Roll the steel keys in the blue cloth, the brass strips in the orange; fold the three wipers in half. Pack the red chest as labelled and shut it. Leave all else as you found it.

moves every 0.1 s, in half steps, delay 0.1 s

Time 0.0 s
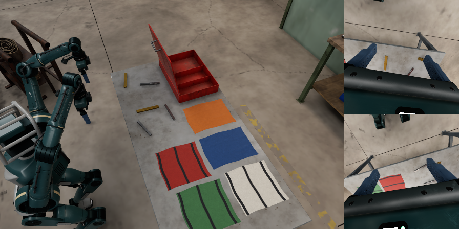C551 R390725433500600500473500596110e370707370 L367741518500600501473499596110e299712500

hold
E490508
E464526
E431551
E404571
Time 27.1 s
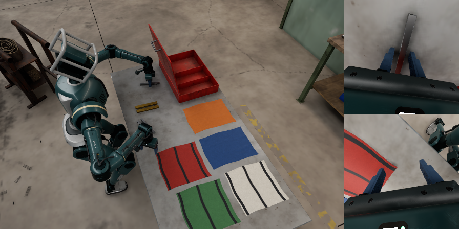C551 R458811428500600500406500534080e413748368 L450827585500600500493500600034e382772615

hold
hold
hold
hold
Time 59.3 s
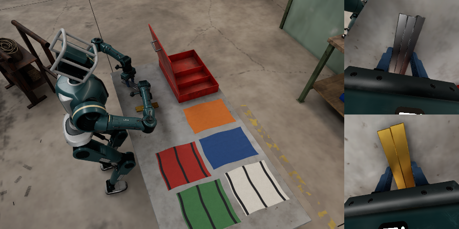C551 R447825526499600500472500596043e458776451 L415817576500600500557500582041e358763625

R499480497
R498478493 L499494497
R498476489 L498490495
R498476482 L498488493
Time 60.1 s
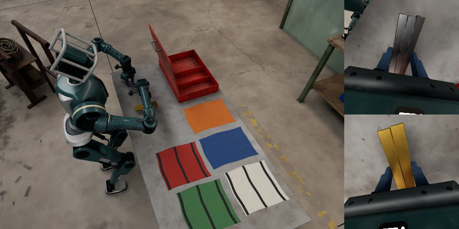C551 R446818519500600500468500595043e460772446 L415815574500600500554500584041e360762625

R495478454500470500500 L504486478502480501500
R496478446500470500500 L504486472500478500500
R495480437500470500500 L506486466500480500500
R494480428500468500500 L508484460500480500500
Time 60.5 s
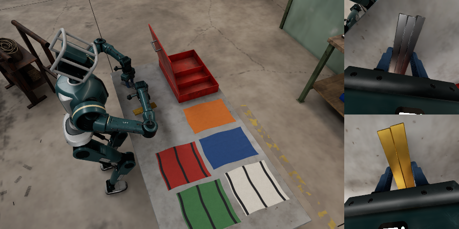C551 R445814508500600500447500585043e461770434 L416813568500600500541500591041e366764623

R494480420498468499500 L509482457500480500500
R495480413498470499500 L508482452500480500500
R495482407499470502500 L510482448500480500500
R494484409499472502500 L510484448500480500500
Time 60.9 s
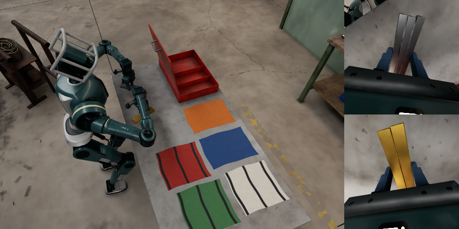C551 R444810488500600500428500569043e457767415 L418810558500600500526500597041e377766619

R497488444500484500500 L505488468500488500500
R498492482 L501494490
hold
hold
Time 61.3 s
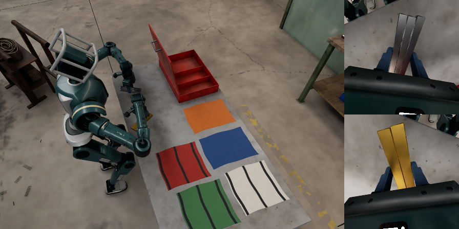C551 R443809481500600500423500564043e454765407 L419809554500600500520500598041e381767617

R500496500500500500500
hold
hold
hold
hold
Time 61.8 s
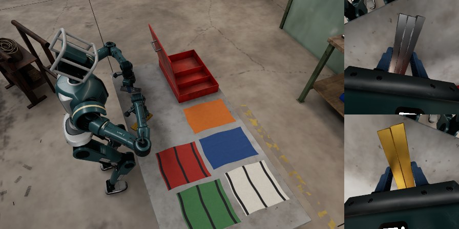C551 R443809481500600500423500564043e454765407 L419810554500600500521500598041e381767617

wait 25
E501500
E510499
E532496
E563491
E595487
E622483
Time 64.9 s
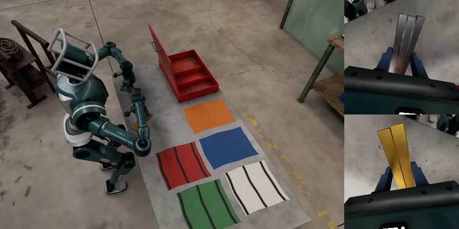C551 R443809481500600500423500564043e454765407 L419810554500600500521500598041e381767617

E641480
E649479
E645480
E631482
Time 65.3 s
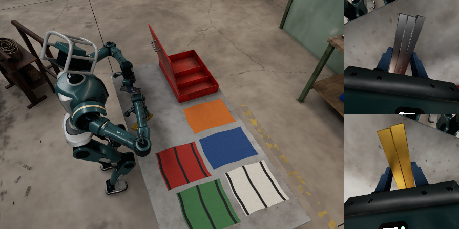C551 R443809481500600500423500564043e454765407 L419810554500600500521500598041e381767617

E607485
E575490
hold
hold
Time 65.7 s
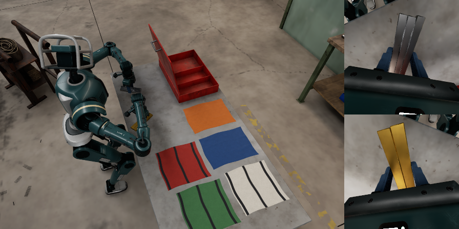C551 R443809481500600500423500564043e454765407 L419810554500600500521500598041e381767617

hold
hold
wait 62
B500501500
B500503500
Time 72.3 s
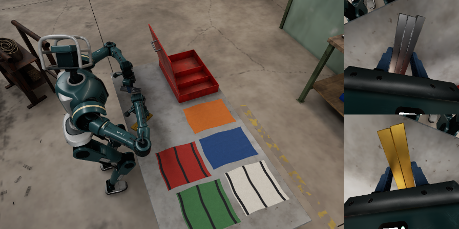C551 R443809481500600500423500564043e454765407 L419810554500600500521500598041e381767617

B499504500
B499506500
B498507500
B498508500
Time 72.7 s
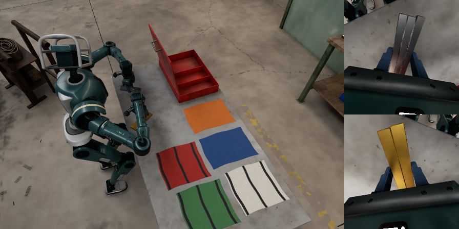C551 R442809484500600500423500564043e453765410 L417810556500600500521500598041e380767619

B498508500
B498509500
B497510500
B497510500
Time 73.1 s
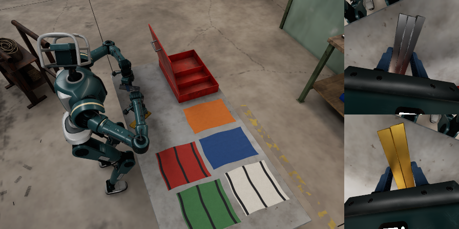C551 R440809486500600500423500564043e451765413 L416810559500600500521500598041e378767623

B498509500
B498509500
B498508500
B498508500
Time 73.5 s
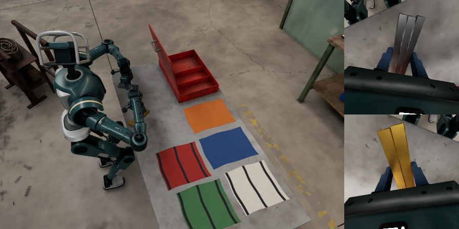C551 R438809490500600500423500564043e448765416 L413810562500600500521500598041e375767626

B498507500
B499505500
B499503500
B499502500
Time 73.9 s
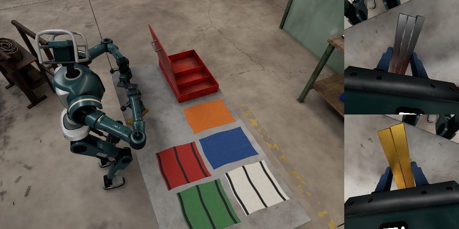C551 R436809492500600500423500564043e447765418 L412810565500600500521500598041e374767628

hold
B500501500
B500502500
B499504500
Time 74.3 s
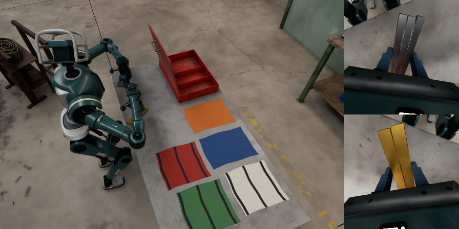C551 R436809493500600500423500564043e447765419 L411810565500600500521500598041e374767629

B498506500
B498507500
B498508500
B498509500
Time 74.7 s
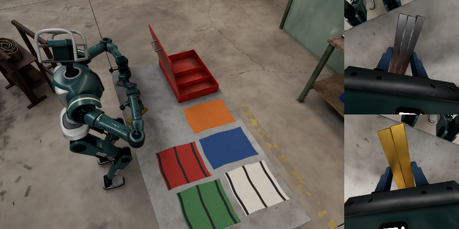C551 R434809495500600500423500564043e445765421 L409810568500600500521500598041e372767631

B498509500
B498510500
B498510500
B497509500
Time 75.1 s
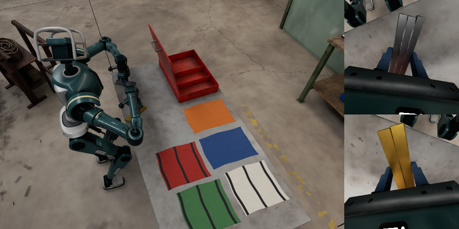C551 R432809499500600500423500564043e443765425 L407810571500600500521500598041e370767635

B497509500
B498508500
B498507500
B499506500
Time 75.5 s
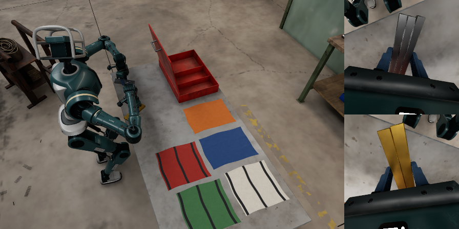C551 R430809502500600500423500564043e440765428 L405810574500600500521500598041e367767638

B499505500
B499504500
hold
hold
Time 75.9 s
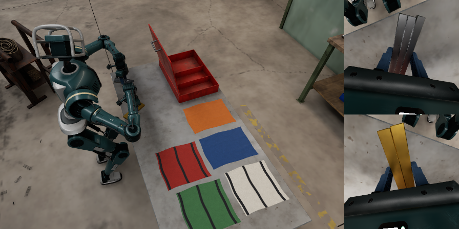C551 R429809504500600500423500564043e439765430 L404810576500600500521500598041e367767640

B500501500
B499503500
B499505500
B499506500
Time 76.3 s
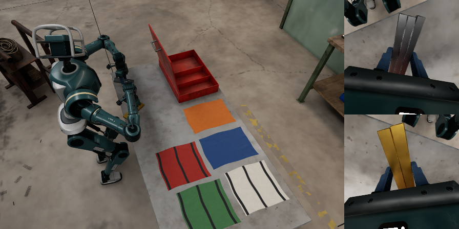C551 R428809504500600500423500564043e439765431 L403810577500600500521500598041e366767641

B498507500
B498508500
B498509500
B497509500
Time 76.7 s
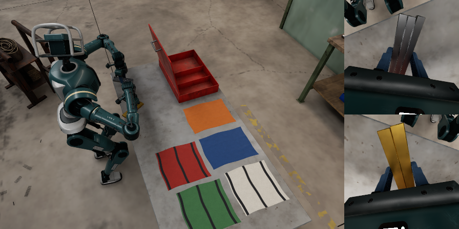C551 R426809508500600500423500564043e437765434 L401810580500600500521500598041e364767644

B497509500
B498510500
B498510500
B498509500
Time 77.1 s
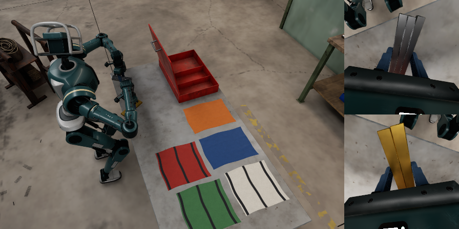C551 R424809512500600500423500564043e434765437 L399810584500600500521500598041e362767647

B498508500
B498507500
B498506500
B499505500
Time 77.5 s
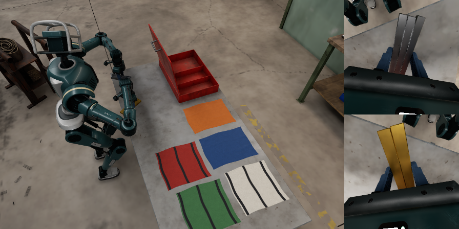C551 R422809514500600500423500564043e433765440 L397810586500600500521500598041e360767650

B499503500
B499502500
hold
B500501500
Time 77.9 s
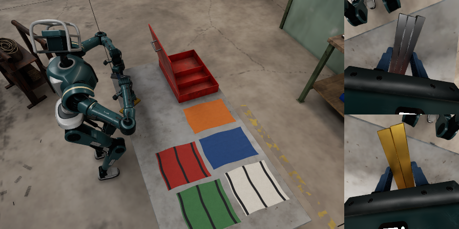C551 R421809515500600500423500564043e432765441 L396810587500600500521500598041e359767651

B500503500
B499505500
B498506500
B498507500
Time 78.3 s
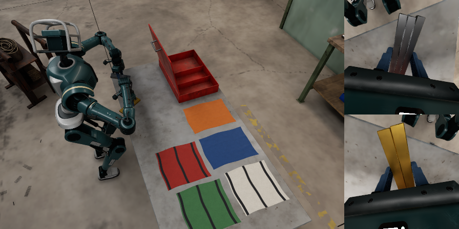C551 R420809516500600500423500564043e431765443 L396810589500600500521500598041e358767652

B498508500
B498509500
B498509500
B497510500
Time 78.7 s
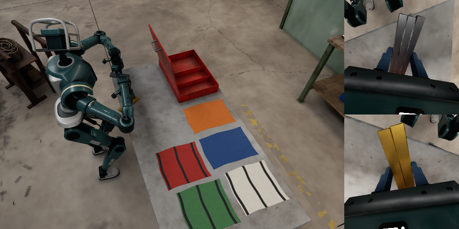C551 R418809520500600500423500564043e429765446 L393810592500600500521500598041e356767656

B497510500
B498509500
B498509500
B498508500
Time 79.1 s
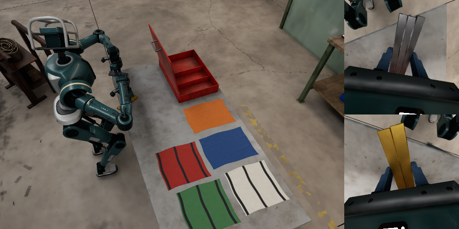C551 R416809523500600500423500564043e426765450 L391810595500600500521500598041e353767659

B498507500
B498506500
B499505500
hold
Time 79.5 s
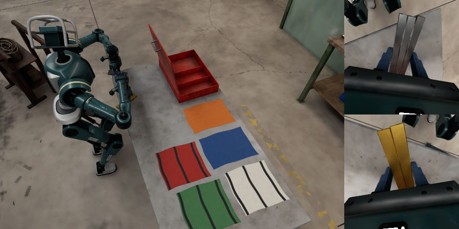C551 R414809526500600500423500564043e425765452 L389810598500600500521500598041e352767662

B500501500
hold
B499502500
B499504500
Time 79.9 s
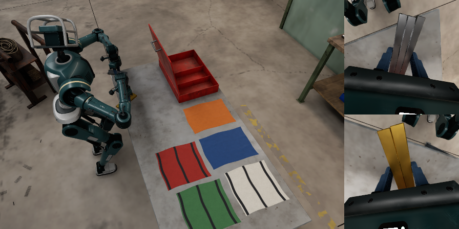C551 R414809526500600500423500564043e424765452 L389810599500600500521500598041e352767662

B499505500
B499506500
B498507500
B498508500
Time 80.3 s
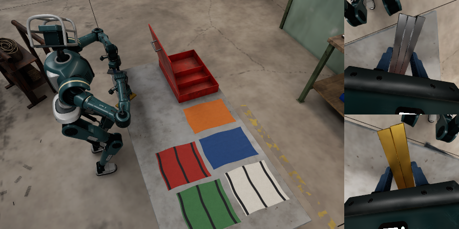C551 R412809529500600500423500564043e423765455 L388810601500600500521500598041e350767664

B497509500
B497510500
B498510500
B498510500
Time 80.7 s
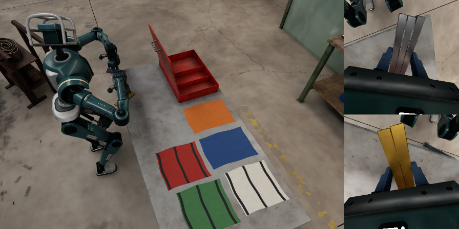C551 R410809532500600500423500564043e421765458 L385810604500600500521500598041e348767668

B498509500
B498508500
B498508500
B498507500
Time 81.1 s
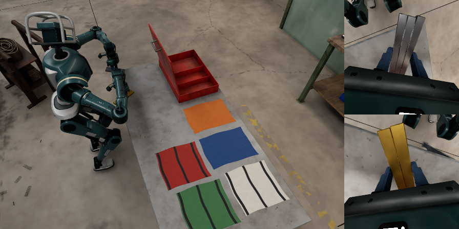C551 R408809535500600500423500564043e419765462 L383810608500600500521500598041e346767671

B498506500
B499504500
B499503500
hold
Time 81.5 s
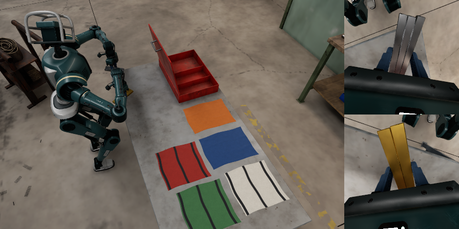C551 R406809537500600500423500564043e417765463 L382810610500600500521500598041e344767673

hold
B500502500
B499504500
B499505500
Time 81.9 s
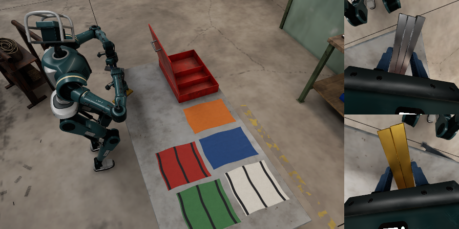C551 R406809538500600500423500564043e417765464 L381810610500600500521500598041e344767674

B498506500
B498508500
B498509500
B498509500
